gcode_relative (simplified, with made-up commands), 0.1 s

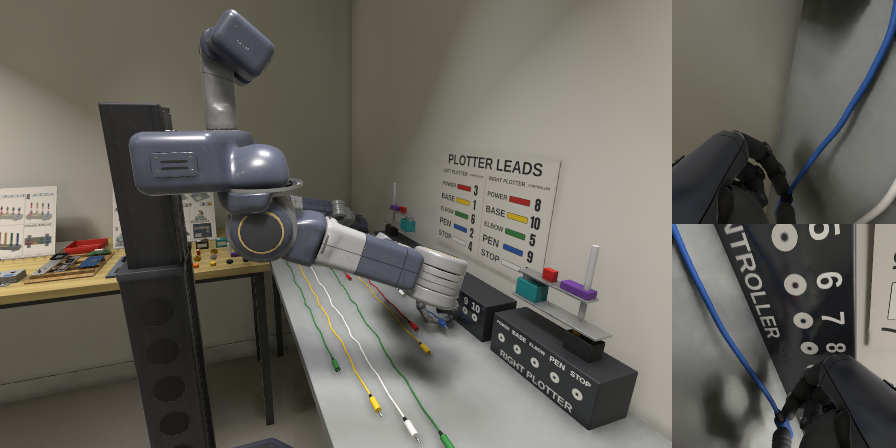R 503 -113 25, -3 -65 -76, 100 -9 4, 1, tips 18 35 107, 18 57 108, 6 43 67, -10 40 60, -21 40 54. L 557 632 27, 6 70 -71, -100 5 -4, 0, tips 17 -35 106, 21 -57 109, 6 -43 67, -10 -40 59, -21 -40 54. Base. Camera 39 -736 486, 29 92 -27, 95 -30 -1

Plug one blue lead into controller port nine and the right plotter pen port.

T1 G91 G1 X-0.6 Y2.7 Z9.0 A0.0 B0.0 C0.0 S0.3
T1 M100 (middle) 0.0 0.0 -1.8
T1 M100 (ring) 0.1 0.8 -1.7
T2 G91 G1 X-1.7 Y-3.1 Z9.0 A1.3 B-0.5 C0.4 S0.0
T2 M100 (middle) 0.0 0.0 -1.0
